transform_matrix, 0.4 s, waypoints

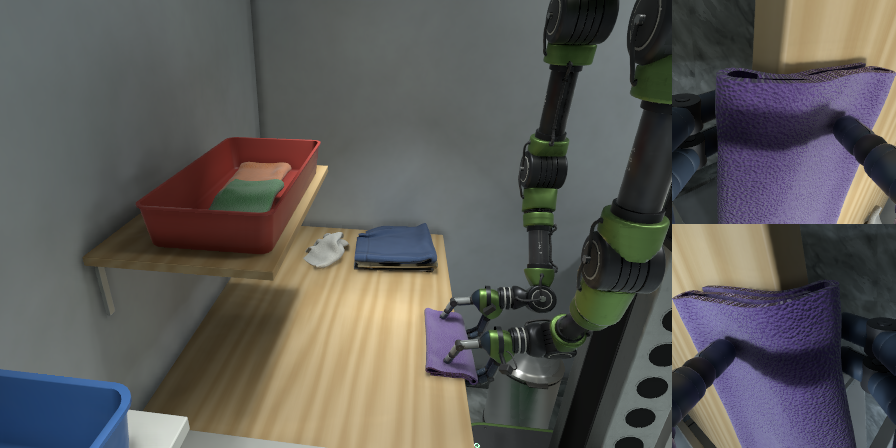R 281 -105 1, 69 -1 -72, -72 12 -69, 60, tips 0 -39 146, 12 38 146, -12 38 146. L 284 68 0, 69 0 -72, 72 2 69, 60, tips 0 40 145, 12 -38 146, -12 -38 146. Base. Camera 469 963 806, 13 -89 -43, -99 -14 0
right matrix: -0.088 -0.717 0.691 0.281 -0.993 0.117 -0.005 -0.105 -0.077 -0.687 -0.723 0.001; gripper: 0.060; thumb: 0.000 -0.039 0.146; index: 0.012 0.038 0.146; middle: -0.012 0.038 0.146
left matrix: -0.012 0.721 0.693 0.284 1.000 0.020 -0.004 0.068 -0.016 0.692 -0.721 0.000; gripper: 0.060; thumb: 0.000 0.040 0.145; index: 0.012 -0.038 0.146; middle: -0.012 -0.038 0.146
base: 0.000 0.000 0.000

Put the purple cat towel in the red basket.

right matrix: -0.088 -0.718 0.691 0.279 -0.993 0.117 -0.005 -0.105 -0.077 -0.687 -0.723 0.006; gripper: 0.048; thumb: 0.000 -0.033 0.146; index: 0.012 0.031 0.147; middle: -0.012 0.031 0.146
left matrix: -0.012 0.721 0.693 0.281 1.000 0.020 -0.004 0.069 -0.016 0.692 -0.721 0.005; gripper: 0.049; thumb: 0.000 0.033 0.145; index: 0.012 -0.032 0.146; middle: -0.012 -0.031 0.146
